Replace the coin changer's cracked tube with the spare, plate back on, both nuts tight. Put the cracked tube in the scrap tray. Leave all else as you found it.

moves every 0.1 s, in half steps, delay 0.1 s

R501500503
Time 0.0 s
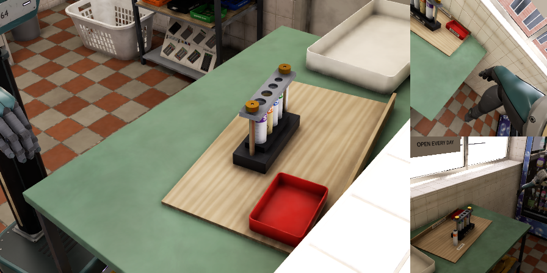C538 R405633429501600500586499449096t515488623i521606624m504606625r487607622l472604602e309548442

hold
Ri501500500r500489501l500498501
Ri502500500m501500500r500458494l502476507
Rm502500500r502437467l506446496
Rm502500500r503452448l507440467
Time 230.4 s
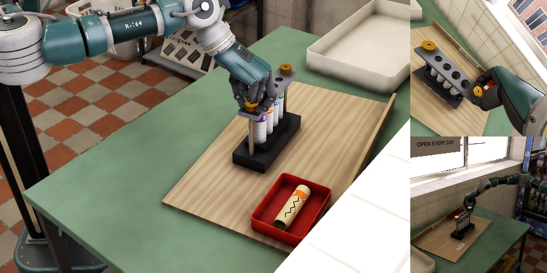C538 R516642463500600500590500456021t515530624i523565625m506566625r490541558l479540553e418593439

R497496501498622499500t500510497i500497499m500494498l500501499
R497496501497622501500m500495498
R496494502497606501500t501504499i499499500m500498500
R496494502497582501500t501500500i500501500m500501500r500500501l500499501
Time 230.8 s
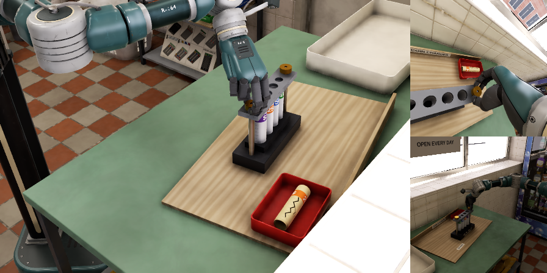C538 R516642463500600501527500404021t514529624i524565624m506565625r490542556l478542551e434594449

R494496501500528500500t501499500i500501500m500502500
R497498501500474500500t501499500i500502500m500503500
R496500499502426501500t501498500i500502500m500503500
R497500501502398501500t500498500i500502500m500503500
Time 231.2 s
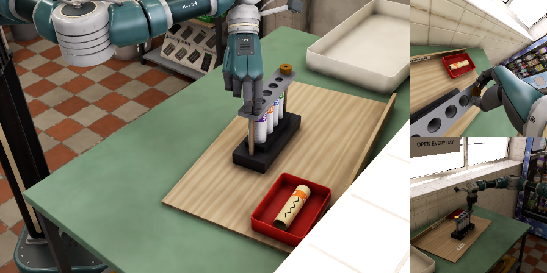C538 R516641463500600500502500400025t515527624i524567625m506567625r490542557l478541552e439595454

R497500501502382501500t500498500i500501500
R498500503500378500500
R498500503501380498500t500498500r500500502l501500502
R498500503503384499500i500501500r500500504l501498503
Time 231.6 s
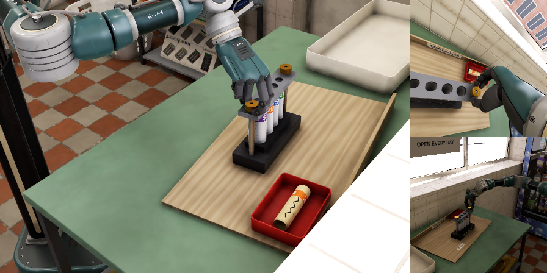C538 R516642462499600500576500436029t515525624i524568625m506570625r490542557l478541552e421595440

R498498503503392499500i500502500r500499503l501498503
R498496503503402499500m500501500r500498504l501498503
R498498503503406499500t500502500i500500501m500498500r500499505l500500505
R501498503504408498500t500504500i500497500m500496500
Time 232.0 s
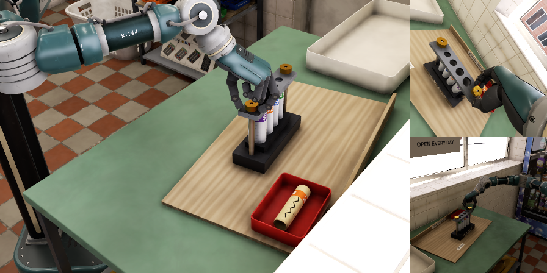C538 R516642462499600500600501494031t515524624i524570625m506570625r490540562l479538556e414596437

R499498502503410499500i500496500l500501502e516488505
R498498503501412498500t500503500i500495500m500496500
R498494503501420498500t500503500i500496500m501499500
R497498505501436498500i499500500
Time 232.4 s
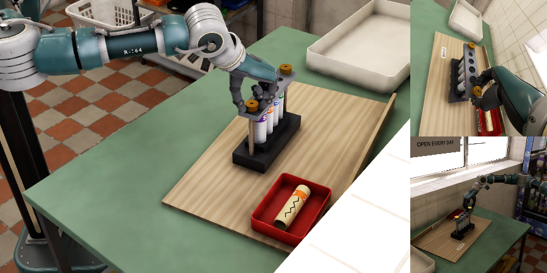C538 R516641462499600500585501553024t515527624i524566625m506566625r490540566l479539560e416595438

R498498503501462498500t500508498i499498499m500496498r500500498l500500498
Rt500515496i499495498m499493497r500500497
Rt500516495i499494498l501500497
Rt500516496i499493499m500492498r500500497
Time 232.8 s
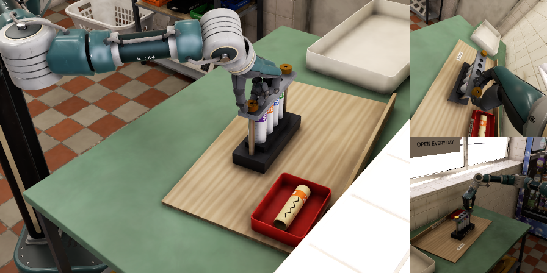C538 R516641463500600500565500576021t517529624i523565625m506565624r490540564l479539558e421596440

Rr500500497l501501497
R499498502499520502500i499494498r500500497
R499500502497544501500t499515495r500500497l500500498
R499500502498568499500r500501497l500500498e461486479
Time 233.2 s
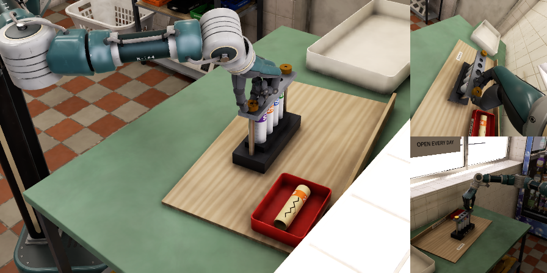C538 R516641463500600500568500573020t517529624i523564625m506565625r491540560l479540555e421596440

R499500502498582499500t499514496i500496499m500494498l500500498
R499498502498588499500t499512497r499501498l500501498
R499498502498590499500t499511497i499497499r499501499
R500500500498590499500t500513496i499496499r499501499l500501499
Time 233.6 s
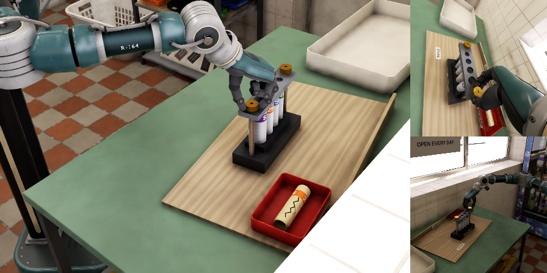C538 R516641463500600500595501530020t516529624i524564625m507565625r490541557l479540552e414594437

R500500500498596499500t501516496i499494499m499492497r500502499l500501499
R500498500498606499500t501514496i499495499
R500498500498616499500
R500498500498622499500t500515495i499494498
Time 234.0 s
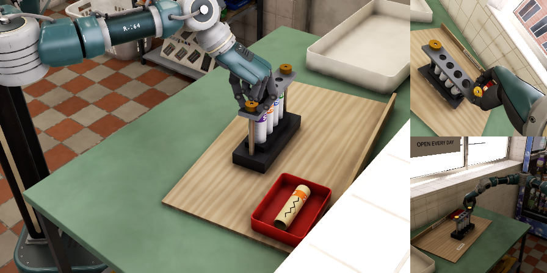C538 R516642463500600500594500465020t516529624i524564625m506565625r490543556l478542551e417593438

R499498502498624499500t500511497i499496499m500494498
R497498501498622499500t500512497
R497498501497614501500t500507498i500498499m500496498
R496498502497594501500t500502500i500499500m500499500e569492559
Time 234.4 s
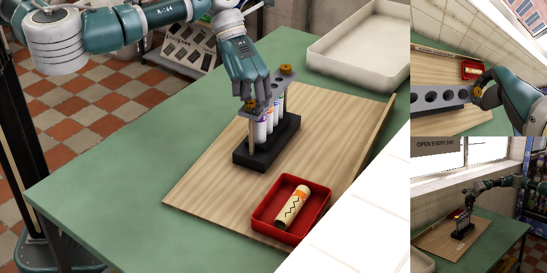C538 R517642463501600501527500404021t516529624i523564625m506565625r490543556l478542551e436595451

R494496501499558502500t500499500i500501500m500501500
R492496502500502500500i500501500m500501500
R492498502500450500500t501498500i500502500m500502500
R493500500500408500500t500498500i500502500m500502500
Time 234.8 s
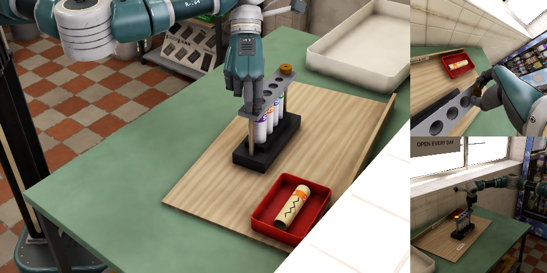C538 R517642463500600500502500400024t516527624i524566625m506567625r490543556l478542551e438593453

R497500501502388501500t500497500i500503500m500503500
R499500502502380501500t500497500r500500501l500500501
R498498503502380501500r500498502l500499502
R498498503501382498500t499499500i500501500m500501500r500499504l500499503
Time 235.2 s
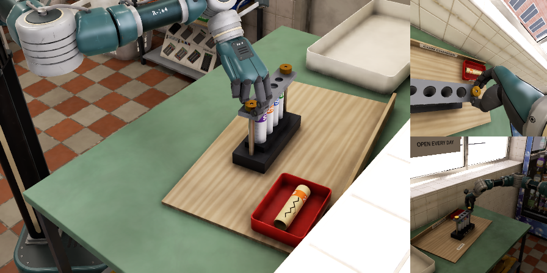C538 R516642462499600500569501428031t516524624i524569625m506570625r490543556l478542551e422594441

R498498503503388499500i500501500r500499503l501497504e437496466
R499498502503396499500i500501500r500499506l501499505
R501496503504404498500i500501500
R501498503504408498500t500505500i500496500m500495500r500499505l500500504
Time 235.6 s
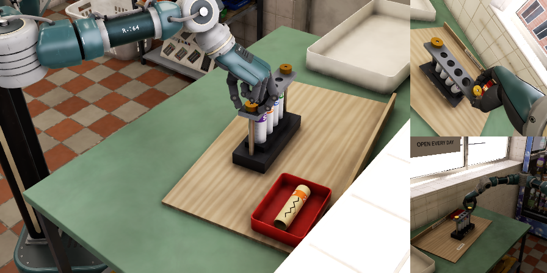C538 R516642463498600499599502486032t515523624i524570625m506571625r490541561l479539556e414593437

R499498502502410497500
R499496502501410498500t500505500i500496500m500495500
R498496503501416498500t500501500i500501500m500499500
R498496506503426499500t500505498i499498499m500497498r500500499l501500499e543504521
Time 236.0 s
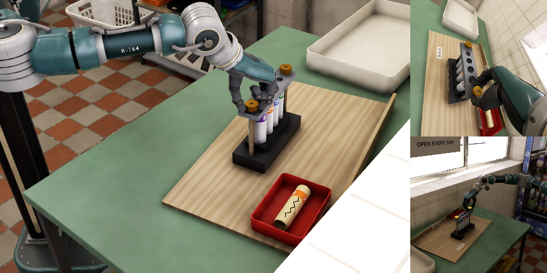C538 R516642462500600500589501546024t515528624i524567625m506567626r490540566l478539560e415595437

R498498503501468498500t501512496i499495498m500495497r500500497l501500497
R499496502498518499500t501516495i499493498m500493497
R496496502498560499500t500514496m500495498r500500497l501500497
R498496503498582499500m500494498r500500497
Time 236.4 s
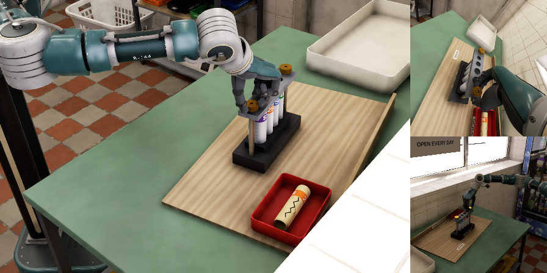C538 R516642462500600500578500562020t516529624i523565624m506565624r490540563l479539557e417595438

R499496502498590499500t501514496r500500497l500500498
R499496502498590499500i499494499m500493498r500500497l500500498
R499496502498590499500m499492498r500500497l500500498
R499496502498596499500
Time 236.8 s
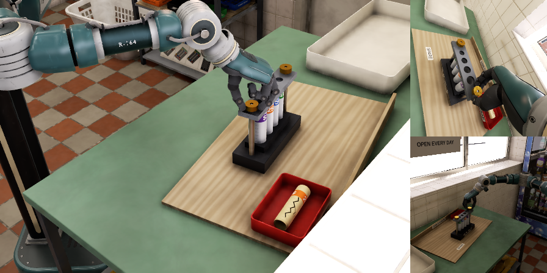C538 R516642463500600500599500515020t515530624i524565624m507566625r491540560l479539555e413594436

R499498502498606499500t501514496i499493498r499501498l500501498
R499498502498616499500
R497496501498622499500
R497496501498622499500r500501499l500501499e587500553
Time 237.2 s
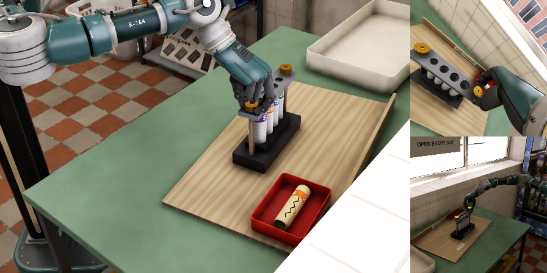C538 R516642463500600500585500447020t516530624i524565625m506565625r490540557l479540552e420593440

R497496501498622499500e588496563
R496496499497614501500t501509498i499496499m500496498
R494496501497596501500t501502500i500499500m500499500r500500501l500499500
R494496501499558502500t502500500i500501500m500501500r500499501l500499501
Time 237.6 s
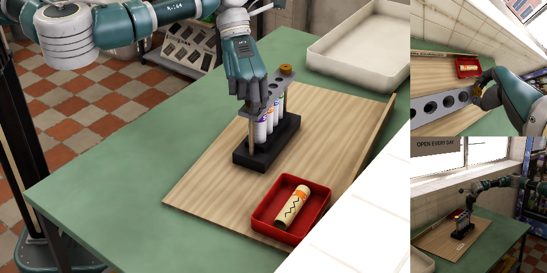C538 R517642463500600500510500401021t513529624i524564625m506566625r490541557l478541551e439594454

R496498502500484500500t503499500i500502500m500501500
Rt502499500i500502500m500502500
Rt501498500i500503500m500503500
Rt500498499m500503500
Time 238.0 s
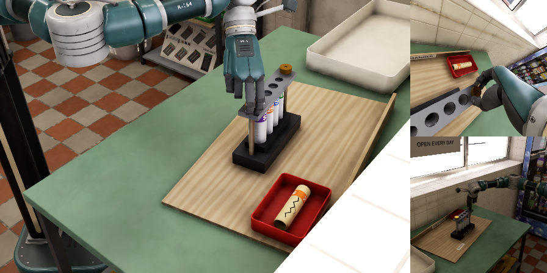C538 R516642462500600500510500400026t516526624i524567625m506567625r490540558l478540552e438594453

Ri500501500
Rt500498500i500501500m500503500r500500501l501500501
Rt499496500i500503500m500504500r500500503
Ri500504501r500499504l501499505
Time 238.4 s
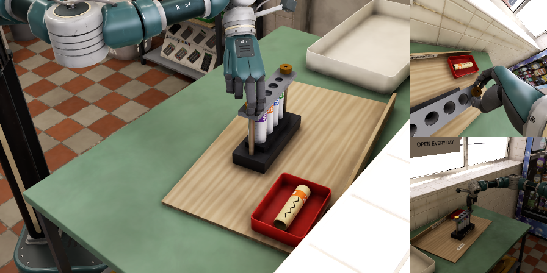C538 R516642463500600500510500401030t516524624i524569625m506570625r490540558l478540553e438594453

Rt500497501r500501505
R499496502r500500504
R499488502r500501503l500500502
R496476502t500498500i500503500m500502500r500500502l500500502
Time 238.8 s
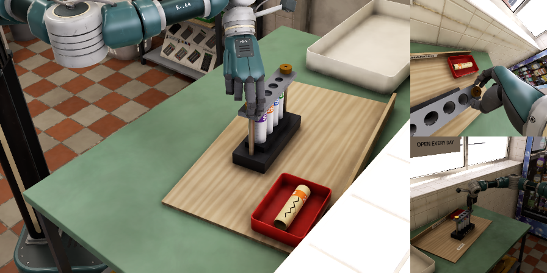C538 R516642463500600500510500401038t515520625i524573626m506573625r490540564l479539557e438594453

R492460504t500492500i500508500m500508500
R487446508t500487500i500513500m500513500r500500501
R474434518t500484500i500516500m500516500e490470493
R461428527t500483500i500517500m500517500e486458488
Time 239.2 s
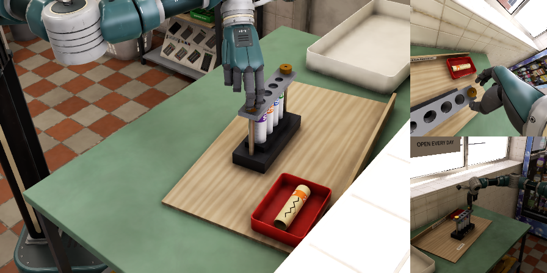C538 R515634463500600500510500401059t515510625i524584626m506584626r490540566l479539559e437590452

R451426530t500483499i499515500m500517500e480452487
R450430532t500486498i499511499m500514500e481448490
R455448528i500507498e483456493
R466456523e484462495
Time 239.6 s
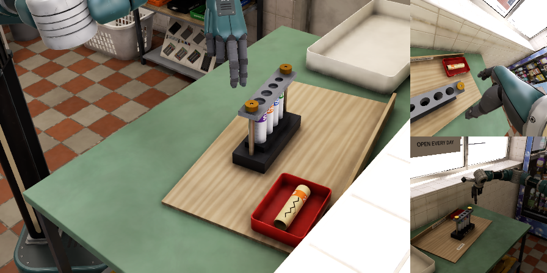C538 R507621468500600500510500401096t515491624i523602625m506603626r490540566l479539559e434583450

R476470515e489470498
R483480511e493476500
R491490506
hold
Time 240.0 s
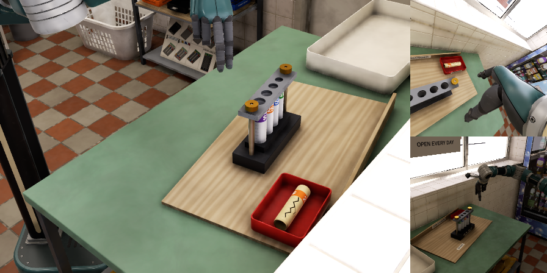C538 R502615471500600500510500401096t515488623i523601626m506606626r490540566l479539559e432576449

hold
hold
hold
hold
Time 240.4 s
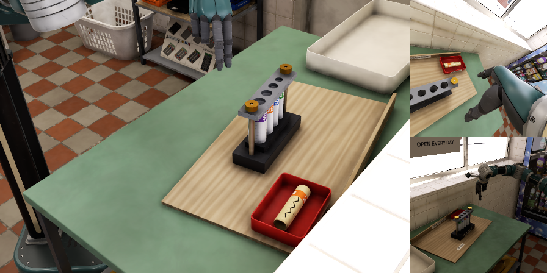C538 R501615471500600500510500401096t515488623i524601626m506606626r490540566l479539559e432575450

hold
hold
hold
hold
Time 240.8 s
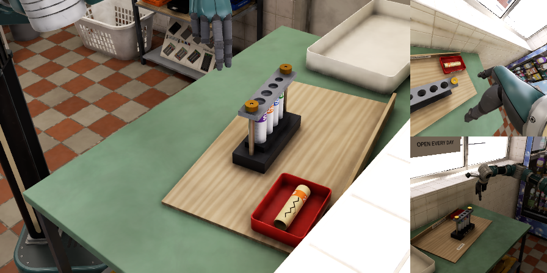C538 R501615471500600500510500401096t515488623i523601626m506606626r490540566l479539559e432575450

hold
hold
hold
hold
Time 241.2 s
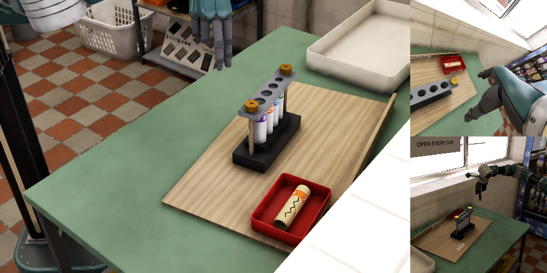C538 R501615471500600500510500401096t515488623i524601626m506606626r490540566l479539559e432575450

done
